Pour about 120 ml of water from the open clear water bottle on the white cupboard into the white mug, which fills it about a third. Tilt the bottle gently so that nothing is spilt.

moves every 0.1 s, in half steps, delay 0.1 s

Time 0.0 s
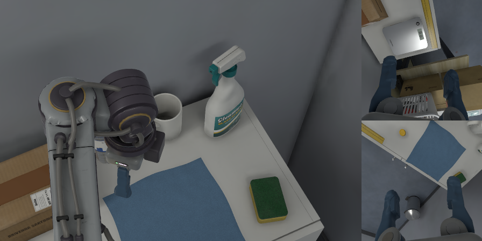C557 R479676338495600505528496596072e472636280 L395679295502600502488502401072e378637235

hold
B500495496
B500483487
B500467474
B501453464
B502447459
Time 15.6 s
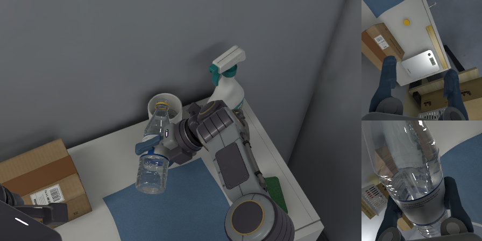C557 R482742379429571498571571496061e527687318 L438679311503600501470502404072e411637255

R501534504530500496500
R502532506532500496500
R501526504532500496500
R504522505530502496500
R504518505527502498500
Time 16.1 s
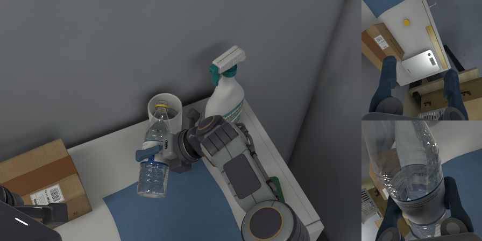C557 R482748380431571511572569509060e534689316 L438679311503600501470502404072e411637255

R501512504518500498500
hold
hold
hold
hold
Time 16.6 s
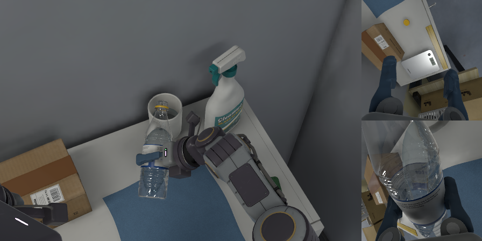C557 R482751381432570520573566517060e537690314 L438679311503600501470502404072e411637255

hold
hold
hold
R499494498508500499500
R498488494518500498500
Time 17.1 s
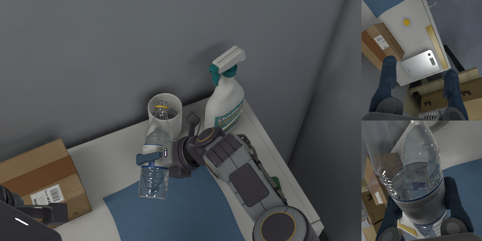C557 R482751381432570520573566517060e537690314 L438679311503600501470502404072e411637255

R496482495528500497500
R492478496535500497500
R486476502539500498500
R481478506543500496500
R475478513546498498500
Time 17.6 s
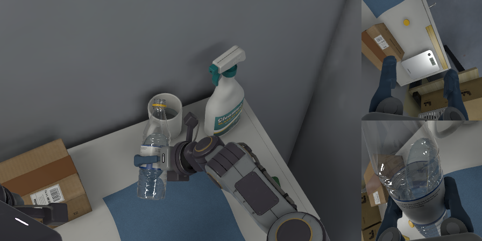C557 R481748380433567533575560528060e542688311 L438679311503600501470502404072e411637255

R470480518547498497500
R466482524549498496500
R461486530549498496500
R459490535549498496500
R454492538549496496500
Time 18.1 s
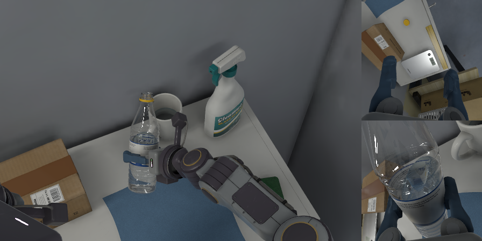C557 R475745384434555552575546547060e543690310 L438679311503600501470502404072e411637255

R450494542550496498500
R447498543550496498500
R447502545550496498500
R445506543549496496500
R447510543547496495500
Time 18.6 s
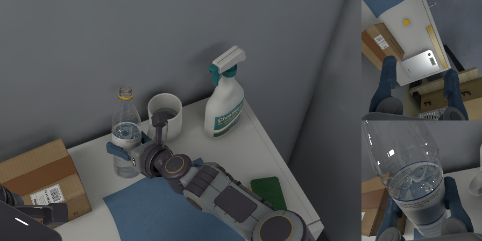C557 R465744392434537565575526561060e536695315 L438679311502600501470502404072e411637255

R447514538543496496500
R452520535539496496500
R457526531533496498500
R466530524525498498500
R474532517518498498500
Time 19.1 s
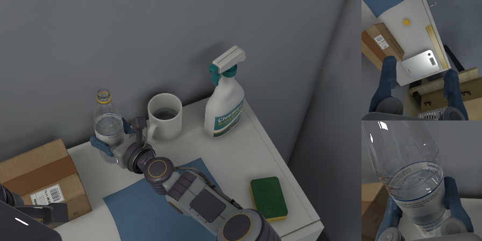C557 R456747400433519571573506568060e524706319 L438679311502600501470502404072e411637255

R482532510
R489528506
R494520502
hold
hold
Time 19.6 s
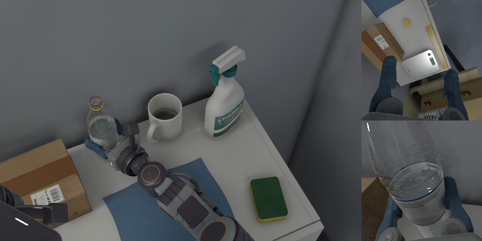C557 R452753402432514572573500569060e516713319 L438679311502600501470502404072e411637255

hold
hold
R500502500500500500511
hold
hold
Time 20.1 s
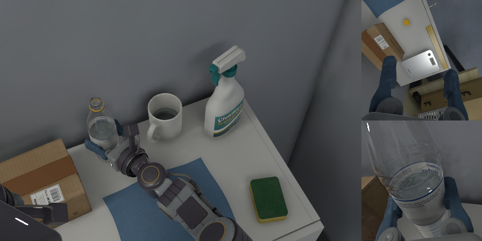C557 R452753402432514572573500569061e516714319 L438679311503600501470502404072e411637255

R500500500
hold
hold
R505498496
R511498490
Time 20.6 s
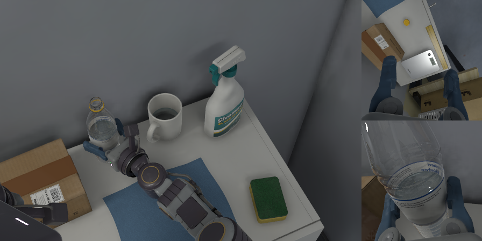C557 R452754402432514572573500569071e516714319 L438679311503600501470502404072e411637255

R522494478
R533492466
R542490455
R551486445
R559478436
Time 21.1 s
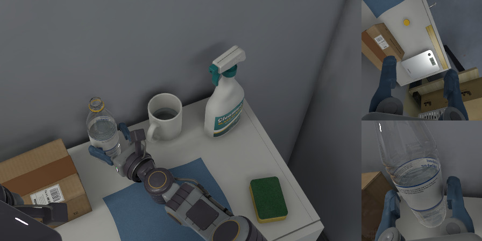C557 R456752398432514572573500568071e523711319 L438679311503600501470502404072e411637255

R564468431
R562458433
R555450442
R543446452
R532446464
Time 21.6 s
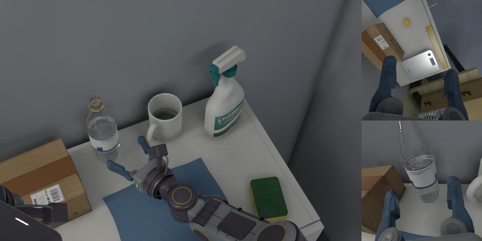C557 R468746385433514572573500568071e539702313 L438679311503600501470502404072e411637255

R522456476
hold
R504486494
hold
hold
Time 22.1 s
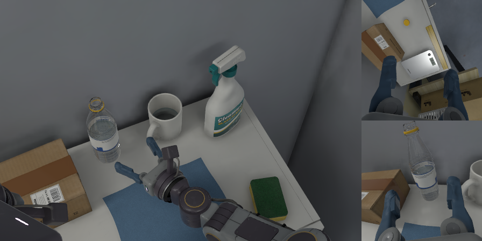C557 R472739381432514572573500568071e547697308 L438679311503600501470502404072e411637255

hold
hold
hold
hold
hold
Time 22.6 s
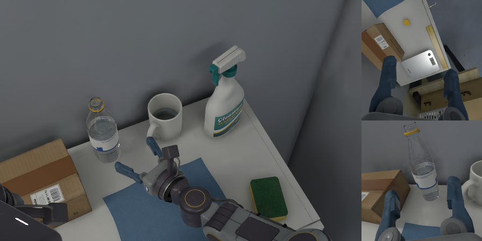C557 R472738380432514572573500569071e547697308 L438679311503600501470502404072e411637255

hold
hold
hold
hold
hold
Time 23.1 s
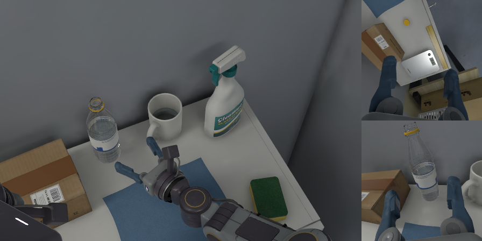C557 R472738380432514572573500569071e547697308 L438679311503600501470502404072e411637255

hold
hold
hold
hold
hold
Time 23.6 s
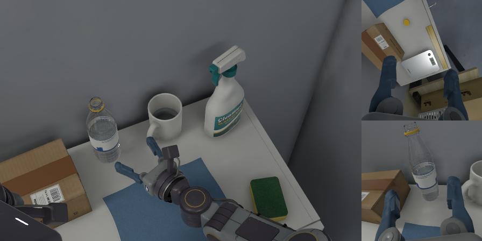C557 R472738380432514572573500569071e547697308 L438679311503600501470502404072e411637255

done
